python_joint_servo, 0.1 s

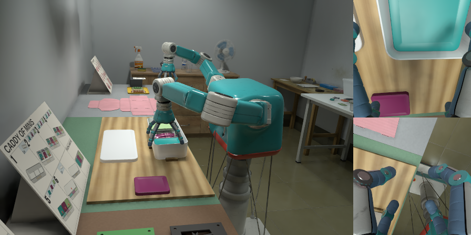R joints 105 111 -73 117 117 -104 -122, 332 -442 993, 1 0 -100, -90 43 0, 64, tips 0 -39 123, 38 0 123, 0 38 123, -39 0 123. L joints 97 67 -72 112 -72 91 -69, 425 218 895, -5 -3 -100, -71 -70 6, 126, tips 0 86 115, 85 0 115, 0 -86 115, -87 0 114. Torso joints 284. Base. Camera 569 1295 1323, -17 -94 -30, -99 16 5
right.servo_j([1.838, 1.930, -1.281, 2.044, 2.048, -1.813, -2.126])
right.gripper.move(0.064)
right.move_thumb(0.000, -0.039, 0.123)
right.move_index(0.038, 0.000, 0.123)
right.move_middle(0.000, 0.038, 0.123)
right.move_ring(-0.039, 0.000, 0.123)
left.servo_j([1.694, 1.176, -1.256, 1.959, -1.251, 1.585, -1.203])
left.gripper.move(0.126)
left.move_thumb(0.000, 0.086, 0.115)
left.move_index(0.085, 0.000, 0.115)
left.move_middle(0.000, -0.086, 0.115)
left.move_ring(-0.087, 0.000, 0.114)
torso.move(0.284)
base.move(0.000, 0.000, 0.000)

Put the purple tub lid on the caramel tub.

right.servo_j([1.837, 1.929, -1.282, 2.046, 2.047, -1.811, -2.125])
right.move_index(0.039, 0.000, 0.123)
right.move_middle(0.000, 0.039, 0.123)
left.servo_j([1.669, 1.289, -1.255, 1.929, -1.294, 1.612, -1.340])
left.move_index(0.086, 0.000, 0.115)
left.move_middle(0.000, -0.087, 0.114)
left.move_ring(-0.087, 0.000, 0.115)
